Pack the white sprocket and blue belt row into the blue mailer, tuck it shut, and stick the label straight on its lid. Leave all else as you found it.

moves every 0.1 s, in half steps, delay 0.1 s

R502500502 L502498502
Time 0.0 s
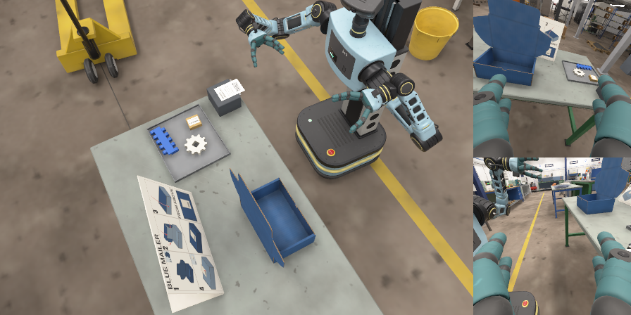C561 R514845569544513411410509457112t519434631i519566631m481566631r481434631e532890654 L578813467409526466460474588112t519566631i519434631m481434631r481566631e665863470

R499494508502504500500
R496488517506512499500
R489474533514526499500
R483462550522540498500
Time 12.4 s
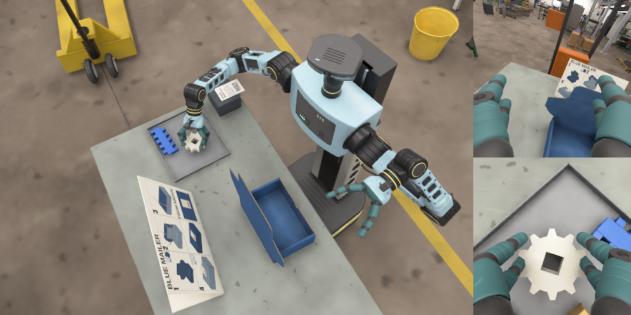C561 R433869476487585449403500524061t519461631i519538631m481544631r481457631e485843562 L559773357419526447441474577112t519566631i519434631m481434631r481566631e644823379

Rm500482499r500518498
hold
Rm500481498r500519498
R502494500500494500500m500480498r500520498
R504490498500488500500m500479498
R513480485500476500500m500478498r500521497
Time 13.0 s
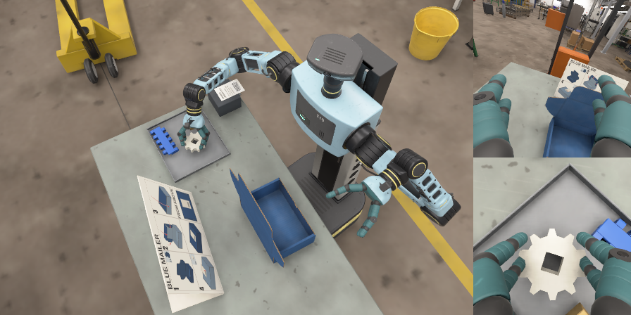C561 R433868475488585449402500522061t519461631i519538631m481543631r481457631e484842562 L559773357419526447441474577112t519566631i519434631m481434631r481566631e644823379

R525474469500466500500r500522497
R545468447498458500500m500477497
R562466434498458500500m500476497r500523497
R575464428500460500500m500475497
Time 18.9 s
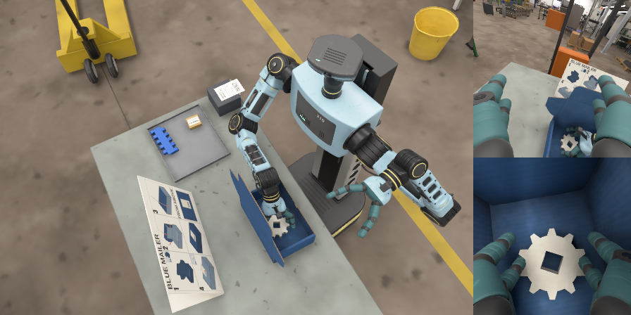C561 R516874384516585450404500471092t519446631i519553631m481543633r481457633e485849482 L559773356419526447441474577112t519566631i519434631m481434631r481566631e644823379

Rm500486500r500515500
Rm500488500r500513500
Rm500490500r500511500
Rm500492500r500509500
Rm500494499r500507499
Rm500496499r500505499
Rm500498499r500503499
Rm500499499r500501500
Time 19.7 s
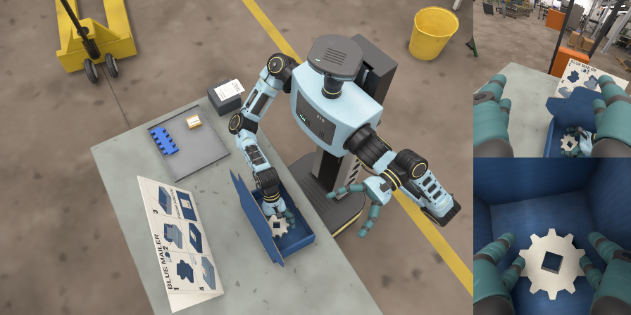C561 R516874384516585450404500471092t519446631i519553631m481544633r481456633e485849482 L559773356419526447441474577112t519566631i519434631m481434631r481566631e644823379

R500488502m500501499r500499500
R500470504m500503500r500497500
R503440506502498500500t500504500i500495500m500501499r500498499
R505410514506496501500m500502499r500497499e487458471
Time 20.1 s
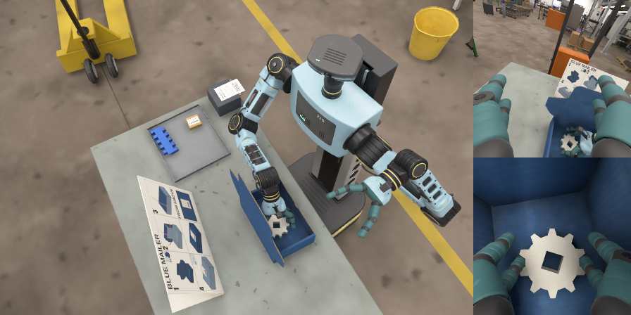C561 R516871384516585450404500471092t519446631i519553631m481546632r481454632e485848480 L559773356419526447441474577112t519566631i519434631m481434631r481566631e644823379

R511392531510492503500t500504500i500495500m500502499r500497499e481450472
R516390557513488505500t500504500i500497500
R516406585515488505500t500504500i500493500m500492500r500507500
R509428610514488503500t500502500i500499500m500499500r500501500e462472522
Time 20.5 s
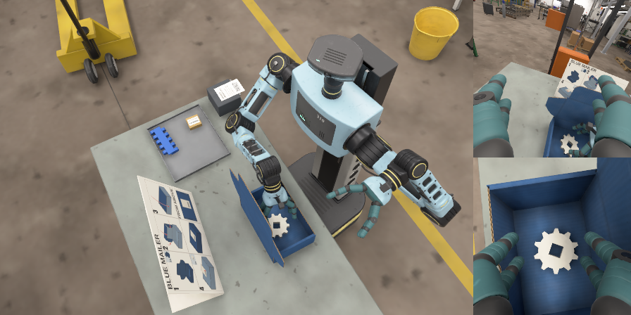C561 R517853390516588455406500466081t519451631i519548631m481548631r481452631e481840477 L559774356419526447441474577112t519566631i519434631m481434631r481566631e644823379

R494454623514488503500t500505500i500491500m500492500r500508500e439466550
R474476629512488503500t500500499i500502500m500503500r500498500e421454578
R454494627512490503500t500499500i500502500e423460598
R435504621512492501500e439480611
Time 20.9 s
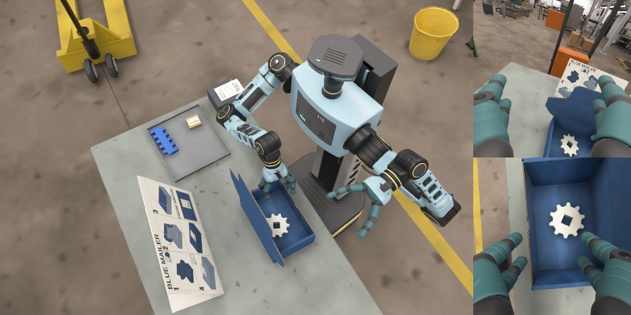C561 R516845409517591461408500460072t519455631i519543631m481543631r481457631e472836485 L559773356419525447441474577112t519566631i519434631m481434631r481566631e644823379

R418510610510492499500
R405514600508492499500
R394516589506494499500
R387516579506496499500
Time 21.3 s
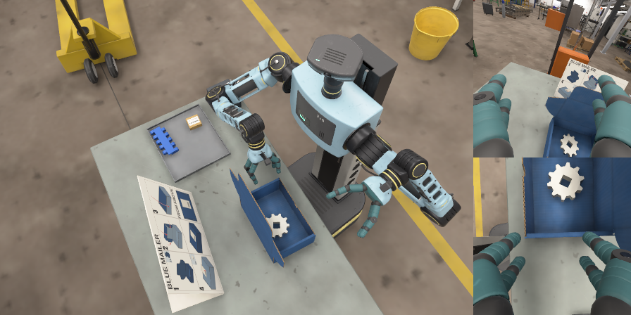C561 R503846429518592466410501456078t519453631i519546631m481547631r481454631e463834506 L559773356419525447441474577112t519566631i519434631m481434631r481566631e644823379

R383514574
R378514568502498500500
R376514564
R373514561500498500500
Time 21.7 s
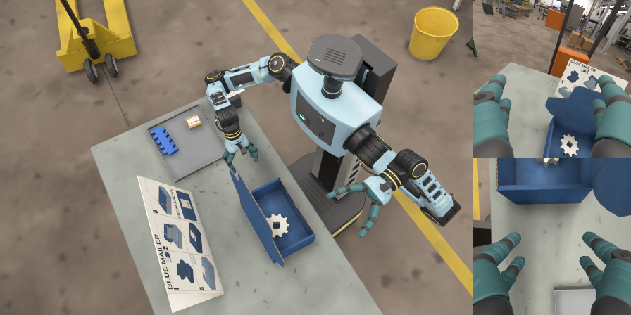C561 R479849443520593468411503454078t519453631i519547631m481547631r481453631e462833530 L559773356419525447441474577112t519566631i519434631m481434631r481566631e644823379

R373514559
R373512557
R373512557498500500500
R373512557
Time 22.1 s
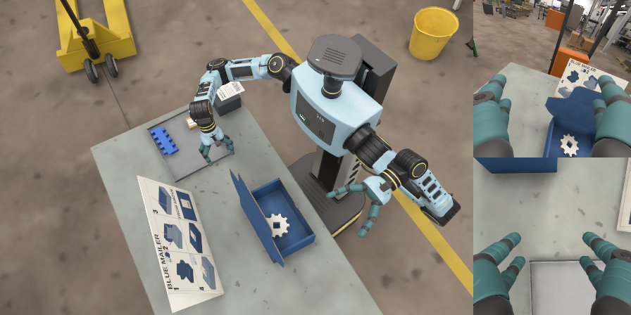C561 R456851452521592468412504453078t519453631i519547631m481547631r481453631e463830539 L559773357419526447441474577112t519566631i519434631m481434631r481566631e644823379

R373512559496500500500
R373512559496500500500
R376512562494502501500
R380514564494502501500
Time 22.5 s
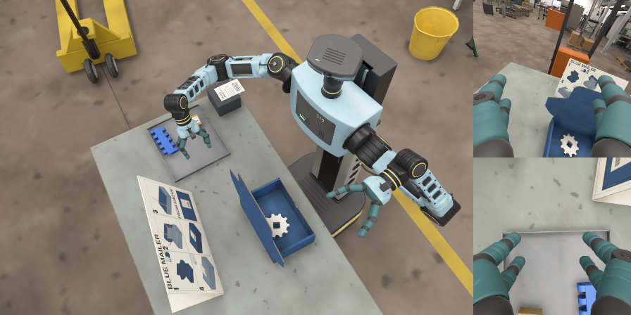C561 R436853461522591466412504452078t519453631i519547631m481547631r481453631e463828540 L559773357419526447441474577112t519566631i519434631m481434631r481566631e644823379

R382514570494504501500
R383514576492504499500
R390516583490506499500
R398518588486506497500
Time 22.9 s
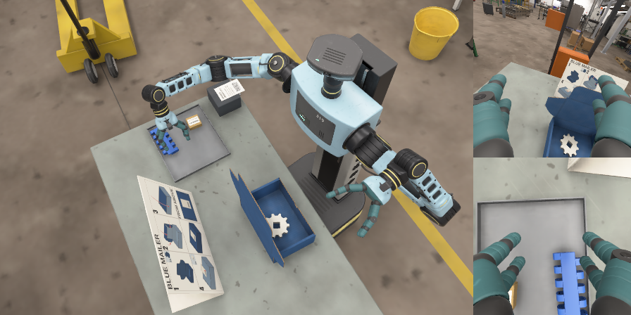C561 R412856474524589460411503454078t519453631i519547631m481547631r481453631e460825536 L559773357419526447441474577112t519566631i519434631m481434631r481566631e644823379

R420518582484508498500
R448514563482510498500
R472510541486508499500
R488506521
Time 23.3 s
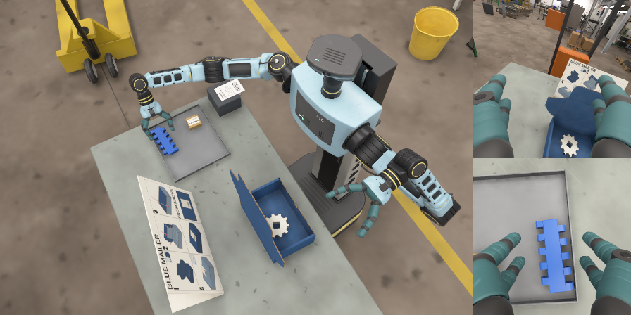C561 R398858487524583449409501458078t519453631i519547631m481547631r481453631e459822532 L559773357419526447441474577112t519566631i519434631m481434631r481566631e644823379

hold
hold
hold
hold
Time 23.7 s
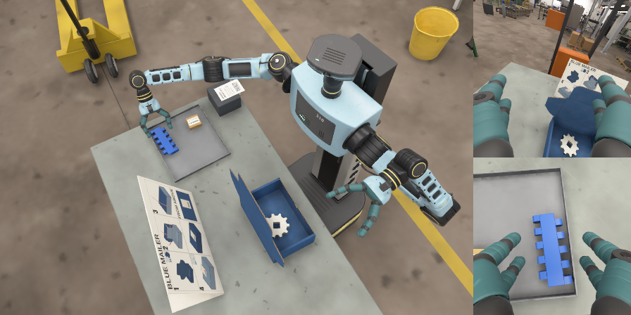C561 R397859488524582447409500458078t519453631i519547631m481547631r481453631e459821532 L559773357419526447441474577112t519566631i519434631m481434631r481566631e644823379

hold
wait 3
R506504499508500503500t500498500i500503500m500502500r500497500
R510508497517496508500
R514518495532492517500i500502500m500502500
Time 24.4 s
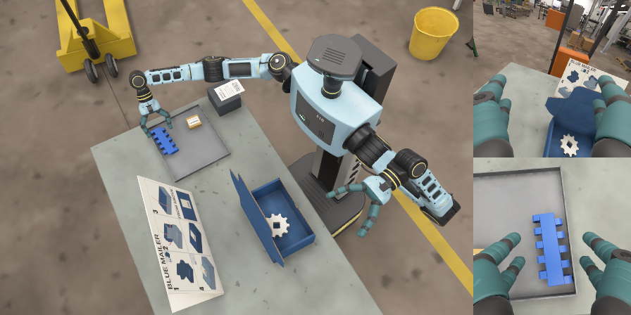C561 R397860488523584450409500458080t519452631i519548631m481547631r481452631e459822533 L559773357419526447441474577112t519566631i519434631m481434631r481566631e644823379

R518524494545488524500e506504520
R519532492555486529500
R521532492557486529500
R519530492551488527500
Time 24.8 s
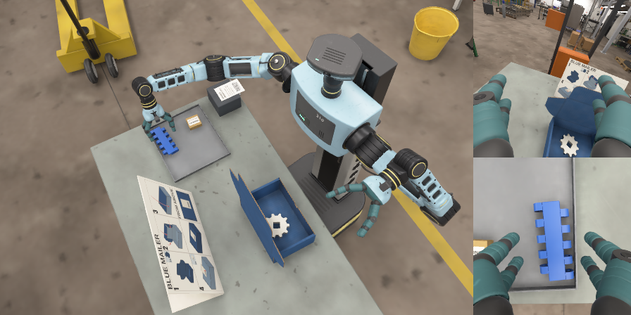C561 R400865487512597477412499452082t519451631i519549631m481549631r481451631e460823536 L559773357419526447441474577112t519566631i519434631m481434631r481566631e644823379

R516526494540490522500
R510528497523494514500
R506530499
R502526502
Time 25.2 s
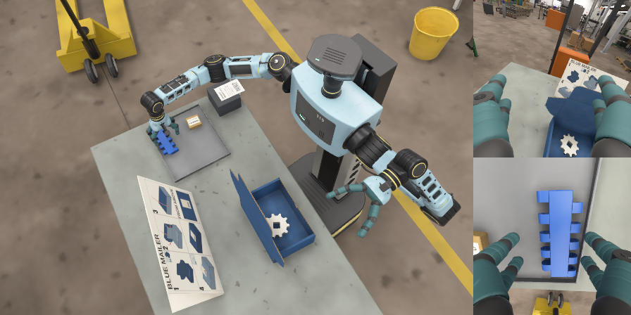C561 R402870487500600500415500447082t519451631i519549631m481549631r481451631e461825536 L559773357419526447441474577112t519566631i519434631m481434631r481566631e644823379

R502520502
R507512505
R513504507
R519500512
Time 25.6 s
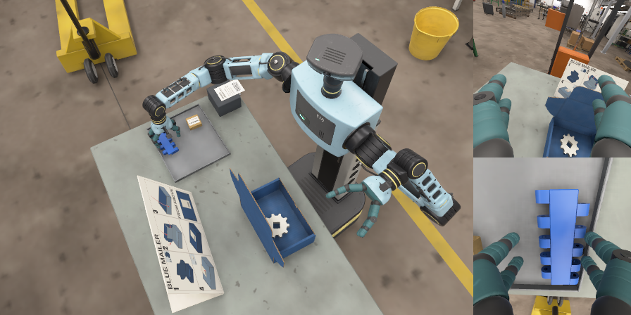C561 R402874487500600500415500447082t519451631i519549631m481549631r481451631e461826536 L559773357419526447441474577112t519566631i519434631m481434631r481566631e644823379

R524498516
R524500516
R517496512m500499500
R507488505t500504500i500493500m500493500r500506500
